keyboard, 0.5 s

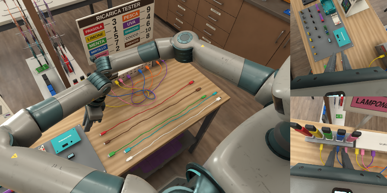R -219 807 666, -22 92 32, 83 0 56, 23. L -244 740 391, -36 92 -13, -35 0 94, 21. Base. Camera 876, 1 80 60, 100 -1 0

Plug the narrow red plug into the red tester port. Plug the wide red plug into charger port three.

R> d100 r27 w15 e19 x1 L> d14 f12 w9 q3
